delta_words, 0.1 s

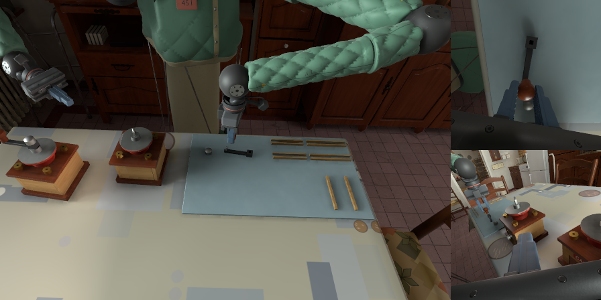R -458 531 650, 82 22 -53, -54 0 -84, 0. L 42 627 611, 1 100 0, -24 0 -97, 24. Base. Camera 716, 2 75 66, 100 -3 0

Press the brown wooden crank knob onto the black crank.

R right 0 open 1 L left 16 up 2 away 3 ccw 4 close 11 B500500500
